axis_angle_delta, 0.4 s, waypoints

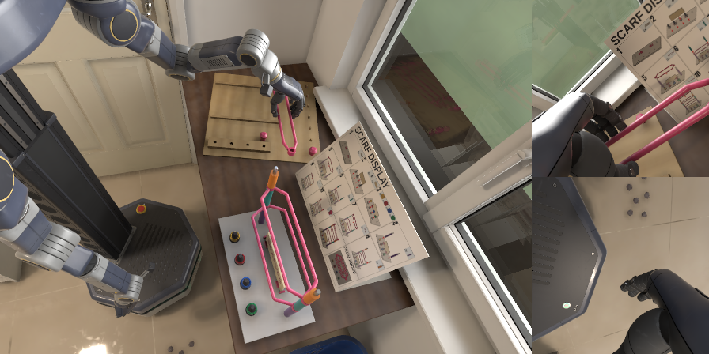R 66 -224 464, -81 12 -58, 50 -38 -78, 96, tips 15 -12 123, 21 106 124, 4 106 125, -13 107 122, -28 104 102. L 492 323 984, 0 -1 -100, -95 -31 0, 39, tips 15 -19 124, 21 -73 126, 4 -74 125, -12 -73 122, -28 -70 110. Base. Camera 496 -329 1656, -1 53 -85, 97 22 12

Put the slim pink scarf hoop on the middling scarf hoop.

right position: 0.0 0.0 0.0; rotation: 0.76 -0.62 -0.22 0.1; thumb: 0.0 0.0 0.0
left position: 2.6 -12.8 6.7; rotation: 0.00 0.13 0.99 3.0; gripper: 2.5; thumb: 0.1 -1.2 -0.2; index: 0.0 0.8 -0.1; middle: 0.0 0.2 0.0; ring: 0.1 0.3 -0.1; little: 0.0 0.0 0.0
base: 0.0 0.0 0.0
